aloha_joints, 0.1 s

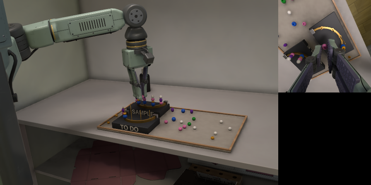R joints -34 98 84 96 82 95 73, 739 -129 121, 1 0 -100, -70 71 -1, 12. Torso joints 486. Base. Camera -147 -409 431, 90 29 -32, 28 -96 -8
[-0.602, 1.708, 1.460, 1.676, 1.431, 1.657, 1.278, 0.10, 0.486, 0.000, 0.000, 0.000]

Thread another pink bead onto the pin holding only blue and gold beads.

[-0.716, 1.701, 1.451, 1.756, 1.421, 1.664, 1.311, 0.07, 0.486, 0.000, 0.000, 0.000]
